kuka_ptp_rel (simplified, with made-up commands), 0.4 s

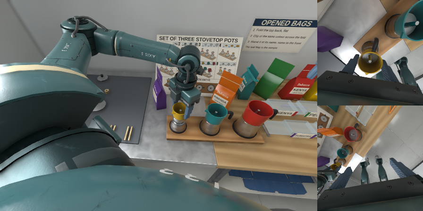R joints 121 17 -99 76 -62 98 -121, 478 -54 376, 0 0 -100, 0 -100 0, 110. L joints 90 61 -98 118 -94 82 44, 399 249 131, 1 -1 -100, -23 -97 0, 63. Torso joints 388. Base. Head 45 47. Camera 86 56 535, 48 48 -73, 71 -71 0

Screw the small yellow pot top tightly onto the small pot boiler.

L: PTP_REL {A1 -1.19, A2 -0.09, A3 -0.52, A4 -0.35, A5 -1.20, A6 -1.13, A7 -0.08}
L: GRIP(52.8)
